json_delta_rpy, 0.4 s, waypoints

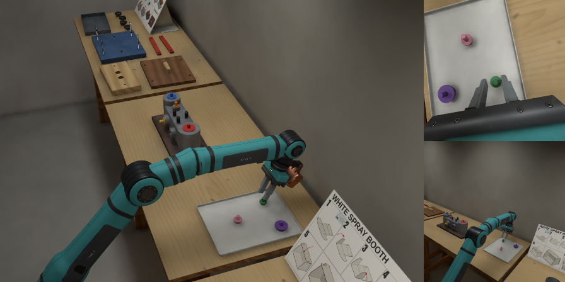R 919 -46 877, -42 3 -91, 8 100 0, 30. Camera 108 -1276 2167, 35 73 -58, 90 -44 0

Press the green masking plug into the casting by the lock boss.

{"arm": {"position": {"x": 1.0, "y": -0.3, "z": -20.9}}}
